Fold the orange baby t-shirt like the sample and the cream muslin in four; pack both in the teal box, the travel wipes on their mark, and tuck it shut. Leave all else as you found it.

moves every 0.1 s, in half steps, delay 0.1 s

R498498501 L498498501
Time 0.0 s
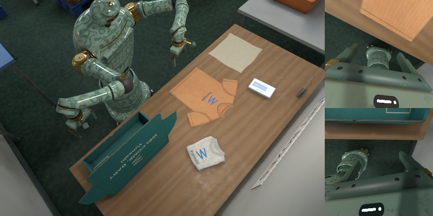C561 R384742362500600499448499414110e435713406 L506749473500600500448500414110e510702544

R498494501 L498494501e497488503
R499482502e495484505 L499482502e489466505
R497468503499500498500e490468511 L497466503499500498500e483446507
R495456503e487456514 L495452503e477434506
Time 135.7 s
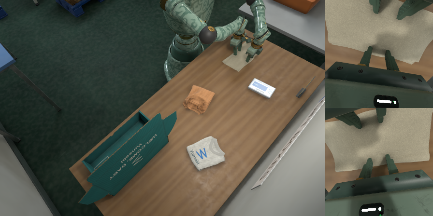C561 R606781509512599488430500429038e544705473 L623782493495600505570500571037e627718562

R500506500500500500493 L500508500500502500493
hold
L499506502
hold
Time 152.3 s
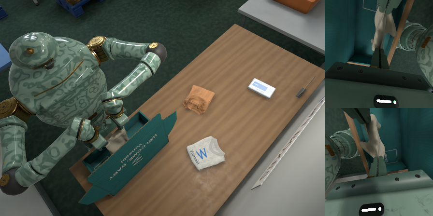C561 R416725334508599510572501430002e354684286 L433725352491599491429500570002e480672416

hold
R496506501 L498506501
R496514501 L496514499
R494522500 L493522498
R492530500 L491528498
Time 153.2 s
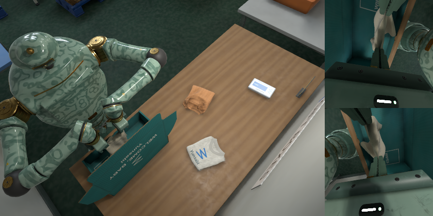C561 R414734334508599509571500430002e352690285 L430734351491599491429500571002e479678413

R492526502 L493524498
R496516501500502500500 L494516500
R498508501 L496508501
hold
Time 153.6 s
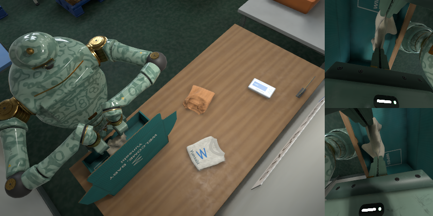C561 R413740335508599509571500429002e351694285 L429740350491599491429500571002e479681411

hold
hold
hold
hold
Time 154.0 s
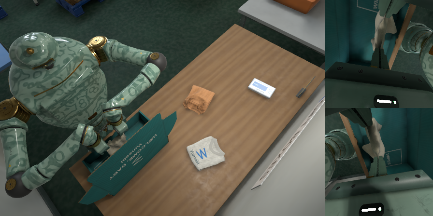C561 R413741334508599509570500429002e351694285 L429740350491599491429500571002e479682411

hold
hold
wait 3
R490514509502498501500 L490514509505502503500
R480528518505498505500 L480528518508502506500
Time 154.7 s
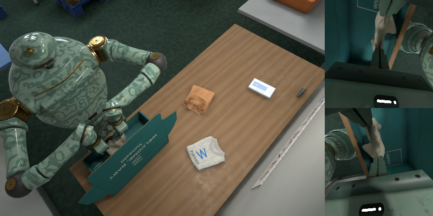C561 R413740334508599509570500429002e351694285 L429740350491599491429500571002e479681411

R475536521508498508500 L475536523511502510500
R475536523511498512500 L477536525511502512500
R477536523513498511500e495536505 L479536522511502512500
R480532520511498510500 L480532520511502510500
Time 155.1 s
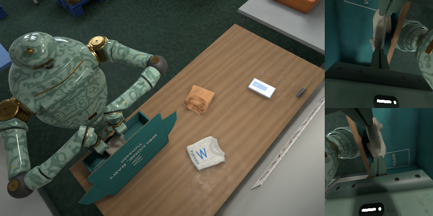C561 R408747339503599515571508430002e350699285 L424747355485599498431491572002e479687410

R487528514508498508500 L485528514508500508500
R494522508 L494520508
R503514497 L505514497501500502500
R511508487 L513508486
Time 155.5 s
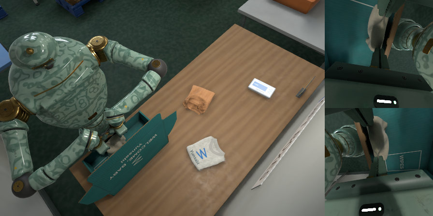C561 R405754342497598521571517432002e349705286 L421754358479598504432483571002e479692410

R521504478498500499500 L521504478497500497500
R528504472495500495500 L528504472494500493500
R531504467492502492500 L531504469492498492500
R531506467489502490500 L531506467491498490500
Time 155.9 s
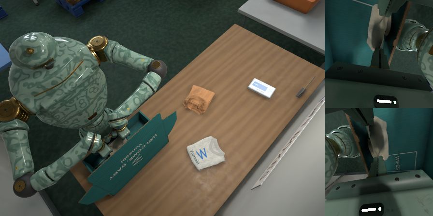C561 R409755337498598519571515432002e350706286 L426755353481598502432485572002e478693409

R531508469489502488500 L529508468489498490500
R530510472489502488500 L527510470489498490500
R528512472489502488500 L528512472489498488500
R524514473488502487500 L524516475486498487500
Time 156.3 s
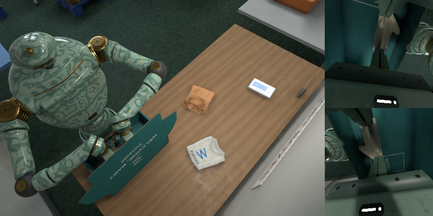C561 R416757330506599512571504430002e350707287 L432757346488599495430495571002e478694409

R523520475488502487500e498524507 L523520477487498489500
R522522480489502488500e498526509 L522522480489498490500
R518522483490502492500e500522506 L518522481491498490500
R513518486492500494500 L512520484492498492500
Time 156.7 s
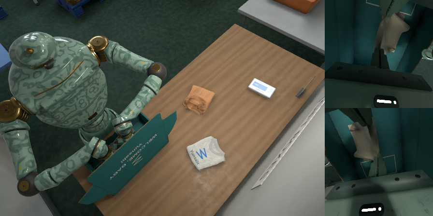C561 R422762325514599504570492429002e350711288 L438762341496599487429507570002e478697409

R506510492 L506512492
R501502498 L504502499
hold
hold
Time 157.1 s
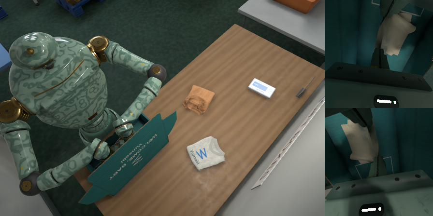C561 R424764323517599500570488429002e350713289 L440765339500599483429512570002e477699408

hold
hold
R503502497497502497500 L501502498498500499500
R507508494495502495500 L505506495495500497500
R510514491494502493500 L511514493494500493500
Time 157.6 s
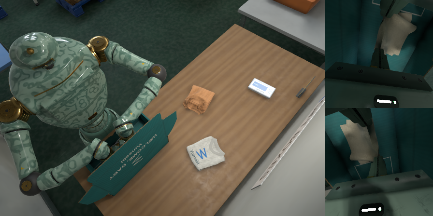C561 R424765323518598499569486429002e350714289 L440765339501598482429513569002e477699409

R513520488492502492500 L514518490492498492500
R515524486492502492500 L515522486489498490500
R515528486489502490500 L517526485489498488500
R515530486489502488500 L515530486489498488500
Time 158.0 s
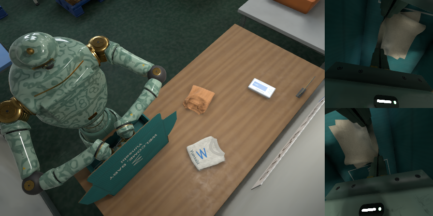C561 R427769320524597493567479429002e349717290 L443769336507597476430521568002e477702409

R513530486489502488500 L513530486487498491500
R510528489491502490500 L512528489490498492500
R508524492492502492500 L510524491492498494500
R507518494495500495500 L507520494494500493500
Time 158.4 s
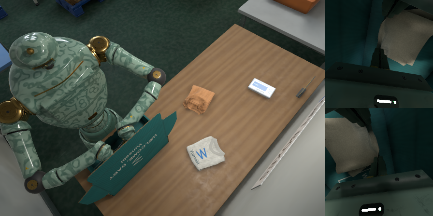C561 R430776317531594486564469429002e348722292 L446776333513594470430531565002e476707410

R505512495495500497500 L503514495
hold
hold
hold
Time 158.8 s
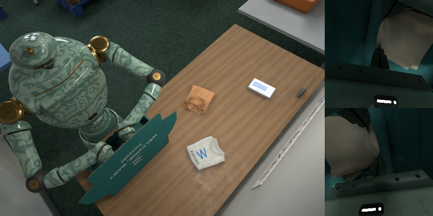C561 R431778316532593483563466430002e348724293 L447778333516593468431534564002e475709409

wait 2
R498500501502500499514 L502498499499498498514
hold
R500500500499500498500 L502496499498498499500
R502498499497500497500 L502496499496500499500
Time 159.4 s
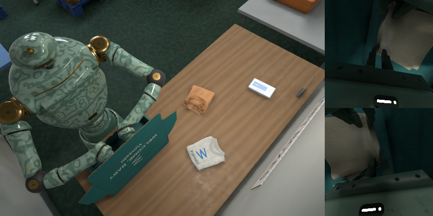C561 R431778316533593484563466430016e347724292 L447778332517593468431534564016e475709409

R502496499497500497500 L502496499495500497500
R503496497495500497500 L501496498497498495500
R506494492492502494500 L505496495494498491500
R508492492489502488500 L508494492489498490500
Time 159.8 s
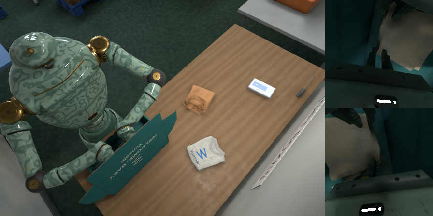C561 R431778316535592481562462431016e347724293 L448777332520591465431539562016e475710410

R508492492486502487500 L510492491486498487500
R508490492486502487500 L508490492486498487500
R508488492491502490500 L506488492491498490500
R505484495 L507484494
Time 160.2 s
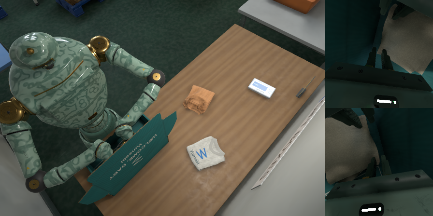C561 R433776314543586472557451434016e346725293 L450776330528586457434550557016e475711410

R501476498501500502500 L501474498500500500500
R497466503503498505503 L497464503503502505503
R492452508511498510500 L492454508511502512500
R487444514516498514503 L487446514516502514504
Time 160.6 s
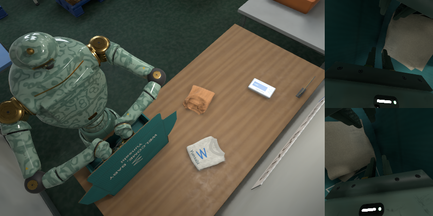C561 R433770314541587474558453434019e347723292 L450770330526587458434548558019e476708410

R482438519519498518500 L480438520519504518500
R477432525522496521504 L476434525522504521504
R476434525523496523500 L474434527522504521500
R476440525520496522504 L476440525520504520504
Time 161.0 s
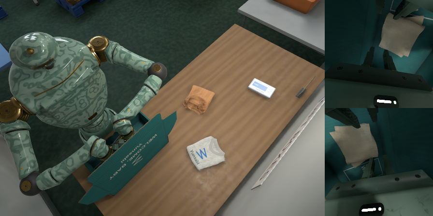C561 R429757318529595488565471430026e349714289 L446756334513595471430530565026e478698410

R481454522517498516500 L478454520517502516500
R486466516511498512500 L486466516514502513500
R492480508506498507500 L492482508
L497494503
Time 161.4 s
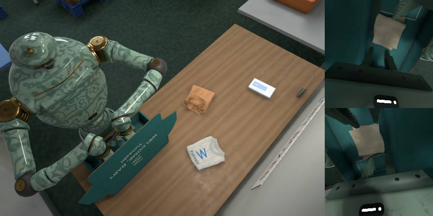C561 R426748321519598498569485429030e352705287 L442747338502598481429515569030e479690409

hold
hold
hold
B500503500
B500508500
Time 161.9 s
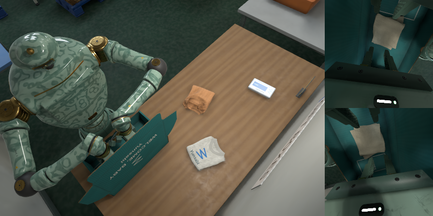C561 R425747321519598499569486429030e352704287 L442747338502598481429514569030e479689409

B500515500
B500521500
B499527500
B499532500
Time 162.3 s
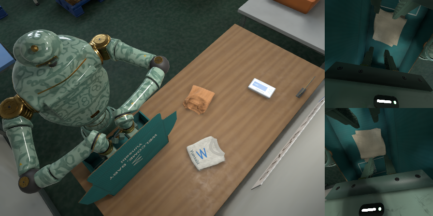C561 R429747325519598499569486429030e356704291 L446747342502598481429514569030e483689413

B499538500
B499542500
B499547500
B499551500
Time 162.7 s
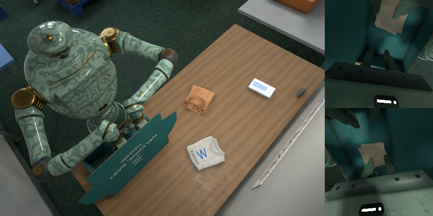C561 R440747337519598499569486429030e367704302 L456747353502598481429514569030e493689425

B499555500
B499558500
B499560500
B499562501
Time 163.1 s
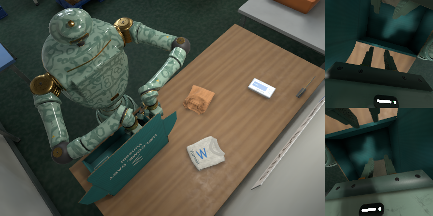C561 R457747354519598499569486429030e383704319 L473747371502598481429514569030e510689442

B499564501
B499565500
B499566500
B499565500
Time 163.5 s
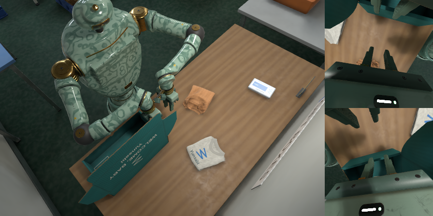C561 R476747374519598499569486429030e402704339 L492747390502598481429514569030e529689462

B499564500
B499563500
B498561500
B498559500
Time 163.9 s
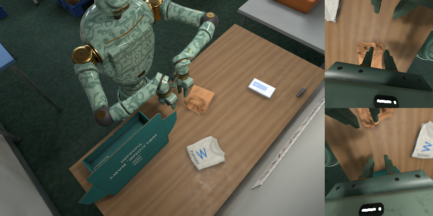C561 R495747394519598499569486429030e422704359 L511747411502598481429514569030e548689482

B499555500
B500551500
B499547500
B499543500
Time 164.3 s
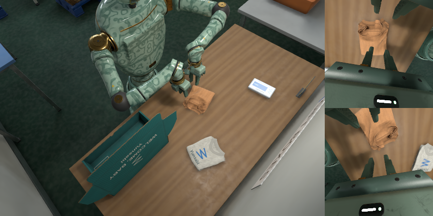C561 R511747412519598499569486429030e438704377 L528747428501598481429514569030e564689500

B499537501
B499533500
B500527500
B500521500
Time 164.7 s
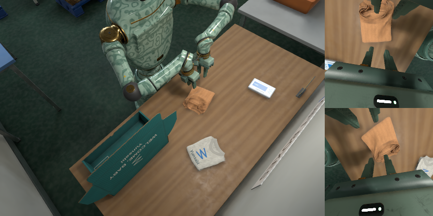C561 R523747424519598499569486429030e450704389 L539747440502598481429514569030e576689512

B500516500
B500509500
hold
hold
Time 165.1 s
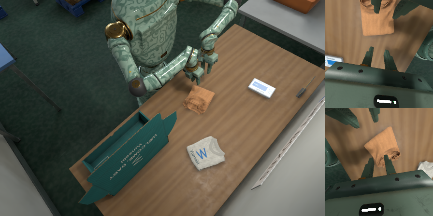C561 R528747429518598499569486429030e455704394 L544747446501598481429514569030e581689517

hold
hold
hold
hold
